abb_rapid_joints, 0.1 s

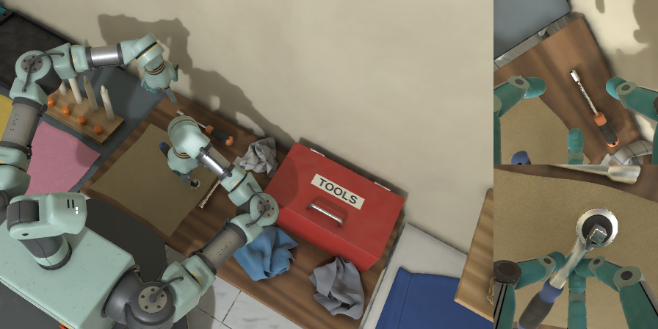R joints 77 16 -66 106 134 -138 -20, 453 -18 66, 3 8 -100, -93 37 0, 7, tips 0 -21 146, 6 4 145, -5 5 146. L joints 104 28 -94 78 -123 100 19, 645 167 152, 31 -1 -95, 95 -1 31, 69, tips 0 43 146, 37 -21 146, -37 -21 146. Torso joints 243. Base. Camera -85 -412 1232, 49 18 -85, 49 -87 10
T_ROB_R: MoveAbsJ [77.3,16.2,-66.2,106.3,134.0,-138.3,-20.4], vmax, fine, tool0;
T_ROB_R: g_MoveTo 7.1;
T_ROB_R: Set_thumb [0.0,-20.8,146.4];
T_ROB_R: Set_index [5.9,4.4,144.9];
T_ROB_R: Set_middle [-4.6,4.6,145.7];
T_ROB_L: MoveAbsJ [104.4,27.9,-94.4,78.1,-122.6,99.7,19.2], vmax, fine, tool0;
T_ROB_L: g_MoveTo 69.0;
T_ROB_L: Set_thumb [0.0,42.7,146.5];
T_ROB_L: Set_index [36.7,-21.3,146.3];
T_ROB_L: Set_middle [-36.7,-21.4,146.3];
Set_torso [243.2];
Set_base [0.0,0.0,0.0];

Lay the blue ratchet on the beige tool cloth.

T_ROB_R: MoveAbsJ [77.0,13.2,-66.1,103.9,133.2,-138.2,-29.3], vmax, fine, tool0;
T_ROB_R: g_MoveTo 8.6;
T_ROB_R: Set_thumb [0.0,-1.1,136.8];
T_ROB_R: Set_index [-14.7,-8.5,129.0];
T_ROB_R: Set_middle [16.4,-9.4,128.7];
T_ROB_L: MoveAbsJ [104.4,27.9,-94.4,78.1,-122.6,99.8,19.2], vmax, fine, tool0;
T_ROB_L: g_MoveTo 69.6;
T_ROB_L: Set_thumb [0.0,42.3,146.4];
T_ROB_L: Set_index [37.0,-21.3,146.2];
T_ROB_L: Set_middle [-37.1,-21.4,146.2];
